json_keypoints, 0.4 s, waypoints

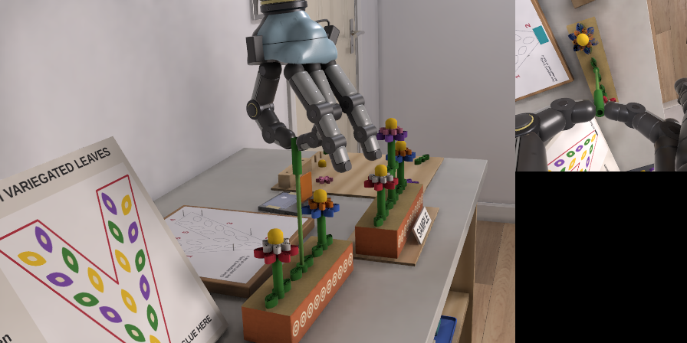R 492 657 234, -6 2 -100, -94 34 6, 8, tips 0 -18 158, 30 100 174, 0 13 160, -30 100 174. Camera 167 1375 442, 46 -84 -29, -89 -46 -7
{"arm": {"points": [499.2, 654.6, 354.2, 505.3, 652.5, 233.5, 479.2, 661.8, 235.2], "thumb": [0.0, -18.3, 157.7], "index": [30.3, 99.5, 174.2], "middle": [0.0, 12.7, 160.2], "ring": [-30.3, 100.0, 174.1]}}

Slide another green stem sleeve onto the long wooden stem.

{"arm": {"points": [499.3, 654.9, 277.2, 501.8, 654.0, 156.9, 483.0, 660.7, 158.1], "thumb": [0.0, -15.3, 156.9], "index": [30.3, 99.6, 174.1], "middle": [0.0, 7.8, 158.0], "ring": [-30.3, 99.7, 174.2]}}
